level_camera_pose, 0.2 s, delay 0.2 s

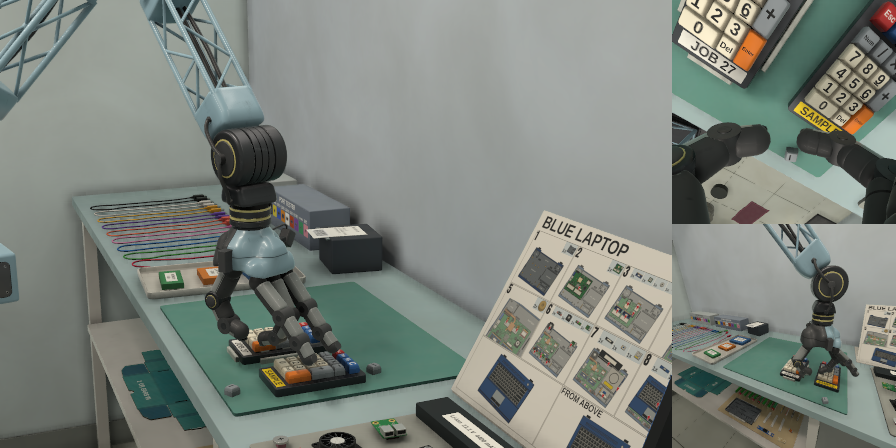R -126 496 1318, 0 100 1, 82 1 -57, 22, tips 0 -24 158, 30 122 159, 0 21 160, -30 124 157. Camera 561, 0 24 97, 100 1 0
R469624580500600501582501443022t500500500i500500500m500500500r500500500

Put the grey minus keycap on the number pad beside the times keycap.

R465624572500600500509500400022i500503497
